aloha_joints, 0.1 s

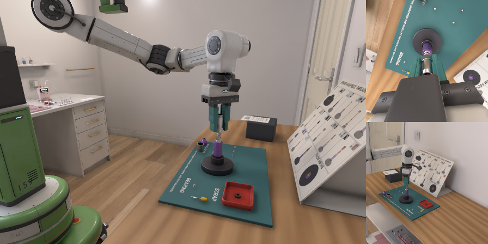R joints -42 64 73 78 -61 -100 -161, 875 7 145, 0 0 -100, 76 65 0, 25. Torso joints 481. Base. Camera 965 -584 340, -31 90 -29, 95 32 0
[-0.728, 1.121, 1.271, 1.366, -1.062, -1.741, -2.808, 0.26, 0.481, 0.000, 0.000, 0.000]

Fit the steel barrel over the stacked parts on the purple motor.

[-0.727, 1.116, 1.295, 1.353, -1.062, -1.714, -2.808, 0.00, 0.482, 0.000, 0.000, 0.000]
